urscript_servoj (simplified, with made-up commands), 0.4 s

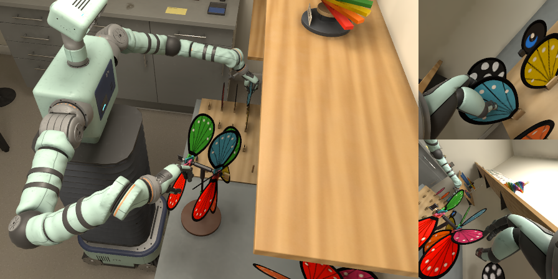R joints 5 83 31 103 146 -79 -21, 415 -391 1248, 41 25 -88, 48 76 44, 26, tips 13 20 104, 20 59 106, 5 58 105. L joints 43 49 -30 63 70 -60 24, 618 399 904, 1 0 -100, -100 4 -1, 0, tips 14 -33 103, 20 -42 105, 5 -41 104. Torso joints 314. Base. Camera 507 -881 1994, -4 66 -75, 99 10 3
right: servoj([0.0815, 1.4512, 0.5335, 1.7985, 2.5461, -1.3767, -0.3735])
right: rq_move(174)
right: set_thumb([0.013, 0.020, 0.104])
right: set_index([0.020, 0.059, 0.106])
right: set_middle([0.005, 0.058, 0.105])
left: servoj([0.7501, 0.8637, -0.5165, 1.1005, 1.2221, -1.0408, 0.4224])
left: rq_move(255)
left: set_thumb([0.014, -0.033, 0.103])
left: set_index([0.020, -0.042, 0.105])
left: set_middle([0.005, -0.041, 0.104])
set_torso([0.314])
set_base([0.000, 0.000, 0.0000])

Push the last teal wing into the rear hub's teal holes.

right: servoj([0.0828, 1.4516, 0.5314, 1.7976, 2.5459, -1.3761, -0.3743])
right: set_index([0.020, 0.058, 0.105])
left: servoj([0.8333, 0.9767, -0.4786, 1.2480, 1.3554, -1.2804, 0.5617])
left: rq_move(254)
left: set_thumb([0.023, -0.079, 0.062])
left: set_index([0.011, -0.014, 0.087])
left: set_middle([0.001, -0.016, 0.085])
set_base([0.000, 0.000, -0.0001])
